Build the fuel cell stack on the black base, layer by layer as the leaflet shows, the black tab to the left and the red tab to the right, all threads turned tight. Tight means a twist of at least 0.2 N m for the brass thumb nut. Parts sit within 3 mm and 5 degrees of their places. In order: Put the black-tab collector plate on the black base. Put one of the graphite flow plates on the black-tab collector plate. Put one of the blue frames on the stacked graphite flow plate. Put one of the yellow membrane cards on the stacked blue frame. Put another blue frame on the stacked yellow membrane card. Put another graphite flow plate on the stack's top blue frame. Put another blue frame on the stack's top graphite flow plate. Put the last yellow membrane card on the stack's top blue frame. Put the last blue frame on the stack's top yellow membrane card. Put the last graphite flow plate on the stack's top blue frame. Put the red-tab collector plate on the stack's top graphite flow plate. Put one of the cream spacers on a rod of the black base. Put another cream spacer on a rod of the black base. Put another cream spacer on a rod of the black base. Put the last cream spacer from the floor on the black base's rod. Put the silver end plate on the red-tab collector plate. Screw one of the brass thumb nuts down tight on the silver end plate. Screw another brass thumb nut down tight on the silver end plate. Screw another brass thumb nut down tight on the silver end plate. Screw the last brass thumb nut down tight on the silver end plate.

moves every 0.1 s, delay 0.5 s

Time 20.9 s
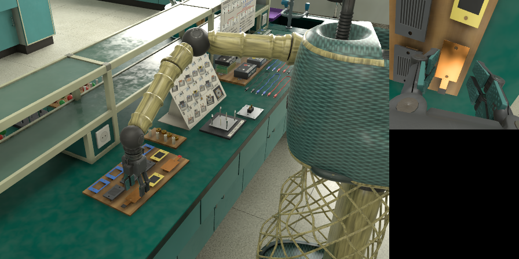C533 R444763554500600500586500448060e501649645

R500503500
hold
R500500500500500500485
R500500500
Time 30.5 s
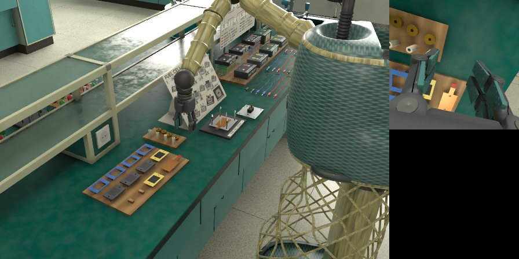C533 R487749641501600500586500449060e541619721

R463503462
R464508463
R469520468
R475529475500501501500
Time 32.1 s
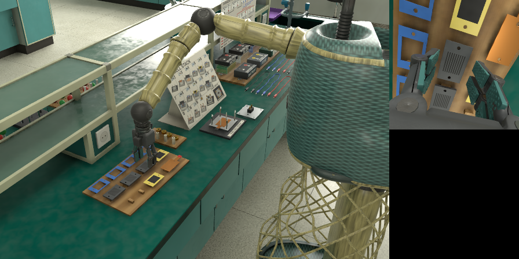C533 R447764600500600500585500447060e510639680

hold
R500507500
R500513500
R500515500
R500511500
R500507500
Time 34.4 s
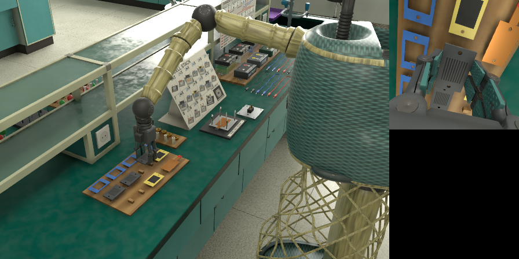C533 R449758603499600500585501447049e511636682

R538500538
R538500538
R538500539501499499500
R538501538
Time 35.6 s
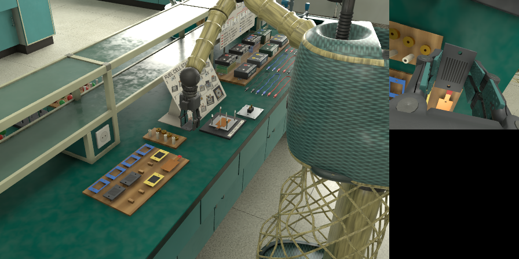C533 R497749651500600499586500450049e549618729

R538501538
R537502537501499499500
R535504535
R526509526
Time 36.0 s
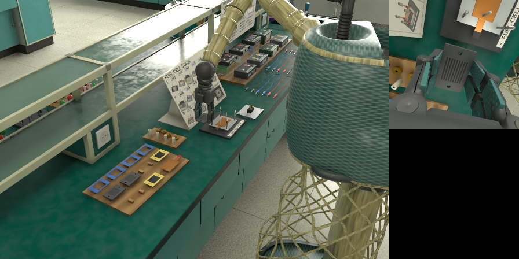C533 R513749668500600499587500450049e569619744

R516513516
R506509507
hold
hold
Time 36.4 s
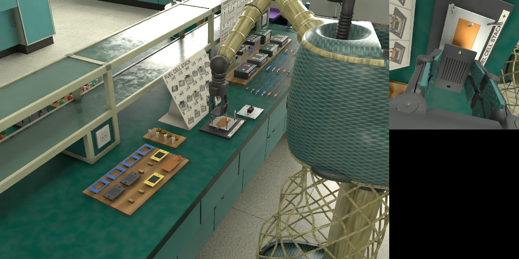C533 R530749685500600499587500451049e595624756

hold
R501504501
R501509501
R500510500
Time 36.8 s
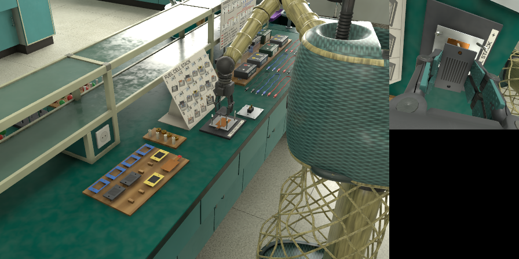C533 R536753691501600500587499451049e608629761

R499509499e496506501
R500509499e497507501
R500510500e495504500
R500513500
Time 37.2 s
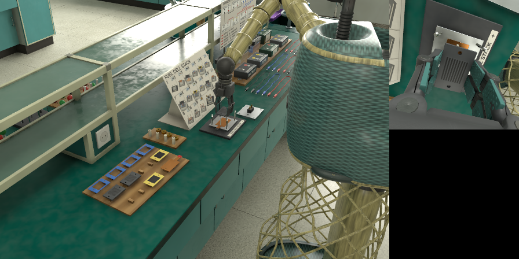C533 R536754691501600500587499451049e607629761

R500517500
R500518500
R500516500
R501510500
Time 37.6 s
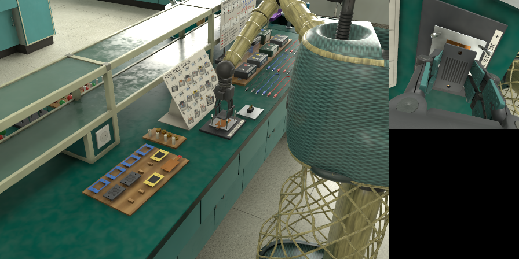C533 R536759691501600500587499451049e605631761

R500504500500500501511
hold
hold
hold
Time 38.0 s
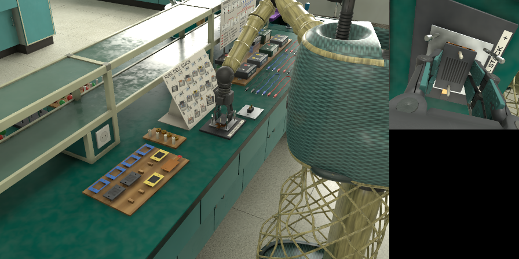C533 R536766691501600500587499451049e600633760

hold
R501499499
hold
hold
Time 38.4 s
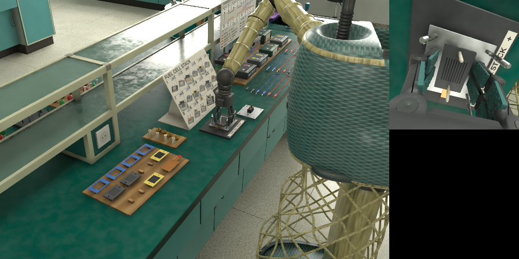C533 R536768691500600500587500451061e599634760

hold
hold
hold
R500499499
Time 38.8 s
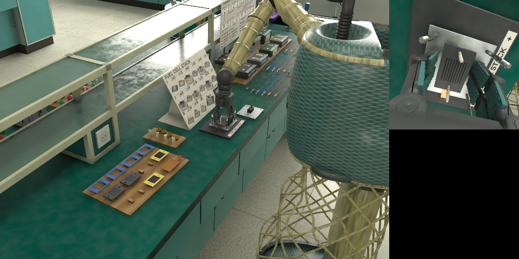C533 R536768691500600500587500451060e599634760

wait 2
R500500499
hold
R500498499
R500487499
R500475499
R499462499
R496456496e520486501
R481467487e489482493
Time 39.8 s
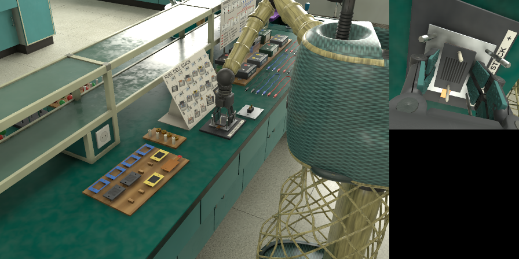C533 R536768691500600500587500451060e599634760

R465482478e454478483
R455493473e440480477
R455498471500501499500e441486476
R457499472
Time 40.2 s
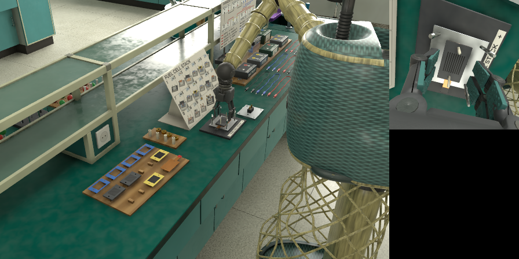C533 R536758691500600500587500451061e605630761

R457499473500501501500
R456500472
R455500472
R456499473499501501500
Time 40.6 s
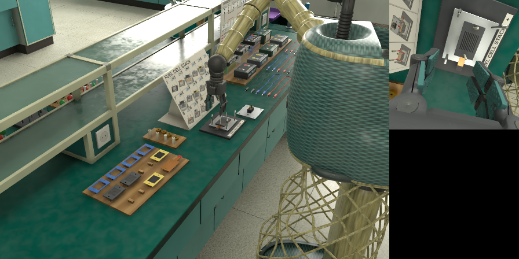C533 R523748683500600500587500451060e591622754

R457499473
R457499473
R456500473500501501500
R456500473
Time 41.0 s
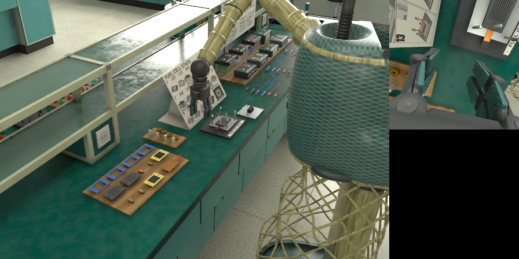C533 R504748671501600501586500450060e567618742

R457499472
R457499473500501501500
R456501474
R456505473
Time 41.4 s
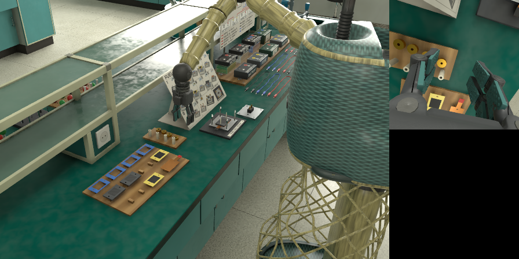C533 R484748658501600500586499449060e550619730

R458510474500501501500
R465520478
R473529484
R485530492
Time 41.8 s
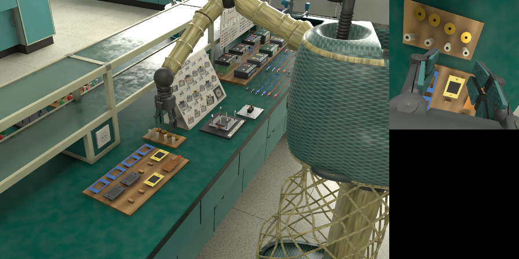C533 R465748646501600500585500448060e535622716

R495524498
R500513501
hold
hold
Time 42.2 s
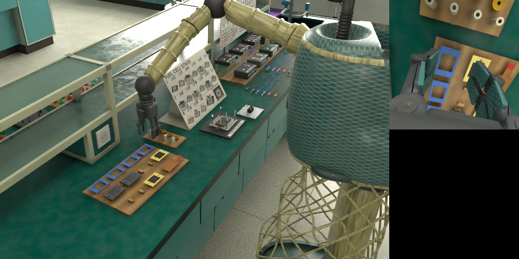C533 R447753635501600500585499447060e522630702

hold
hold
hold
R500500500
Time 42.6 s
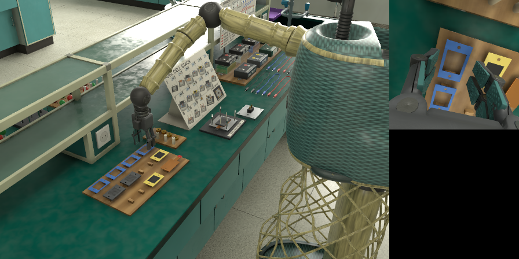C533 R443764633500600500585500447061e518638698

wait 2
R501500500
hold
R500500500
R500503500
R500510499
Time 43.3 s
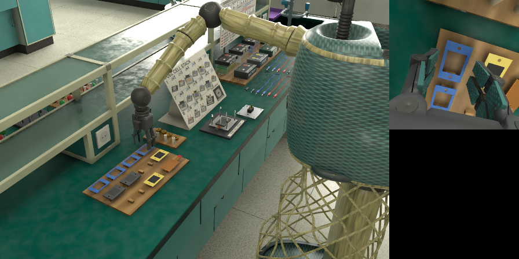C533 R443764633500600500585500447060e518638698

R500514499
R500513499
R500509500
R501505500
R500502500
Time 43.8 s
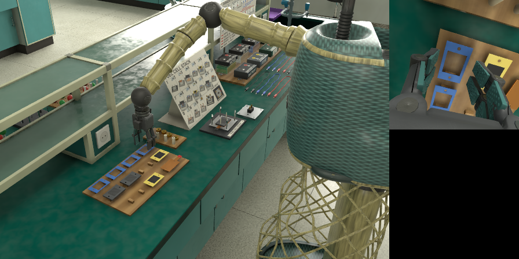C533 R443764633500600500585500447060e518638698

hold
hold
R500500499500500500485
hold
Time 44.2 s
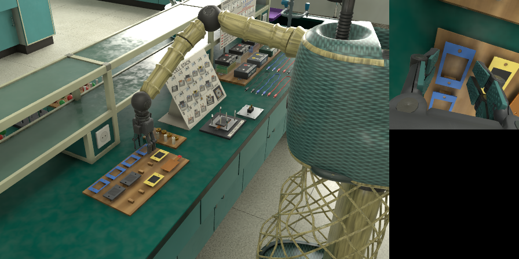C533 R443770633500600500585500447061e517642697

R501499500
hold
R500500500
R500500500500500500495
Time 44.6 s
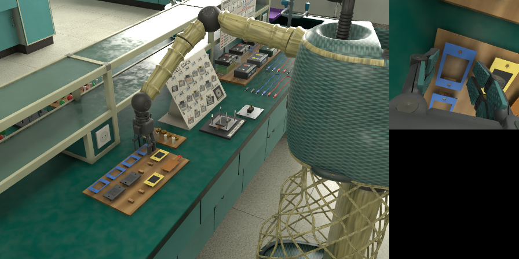C533 R443770633500600500585500447060e517642697

hold
hold
R500488499
R501474500
